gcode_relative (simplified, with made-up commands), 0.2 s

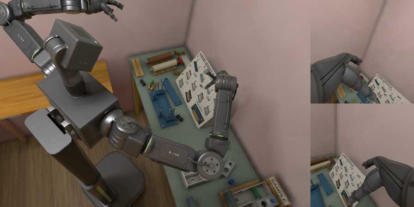R 551 -281 1320, 9 42 -90, 100 -3 8, 81, tips 13 -11 103, 20 89 104, 5 90 105, -9 34 56, -18 32 50. L 427 209 1491, 48 -71 -51, -83 -56 0, 81, tips 13 11 103, 20 -89 104, 5 -89 105, -9 -34 56, -18 -32 51. Base. Camera -97 -484 2050, 42 35 -83, 68 -73 3

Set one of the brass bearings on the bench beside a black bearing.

T1 G91 G1 X0.6 Y0.5 Z-0.2
T2 G91 G1 X0.7 Y0.6 Z-0.3
M100 (base) 40.0 13.8 -6.9
